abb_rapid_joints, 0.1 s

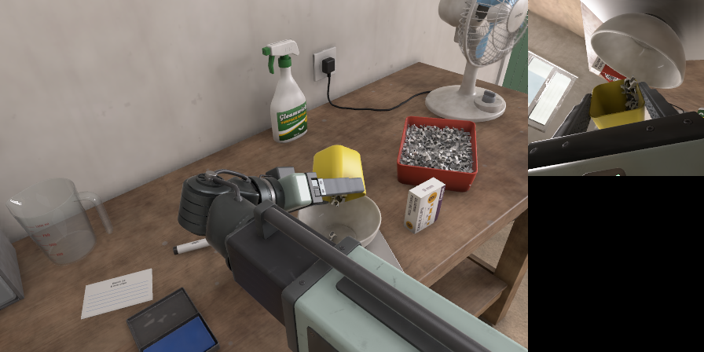R joints 37 79 -65 -98 50, 359 -526 1022, -65 -63 -42, 71 -32 -63, 74. Torso joints 629. Camera 340 -5 1462, 21 -77 -60, -98 -19 -11
MoveAbsJ [37.4,78.7,-65.2,-97.7,49.9], vmax, fine, tool0;
g_MoveTo 74.1;
Set_torso [628.9];

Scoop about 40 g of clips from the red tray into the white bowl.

MoveAbsJ [37.2,78.6,-64.5,-98.1,58.8], vmax, fine, tool0;
g_MoveTo 55.3;
